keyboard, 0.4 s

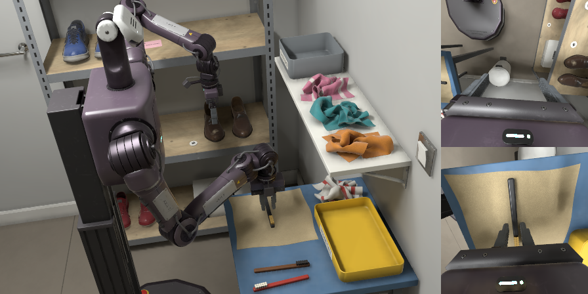R 55 1170 1320, 1 100 0, 99 -1 11, 24. L -123 1026 1715, 0 100 0, -12 0 99, 110. Base. Camera 1207, -5 57 82, 100 9 0

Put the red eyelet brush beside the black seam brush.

R> d1 r9 s48 k1 q9 l5 z5
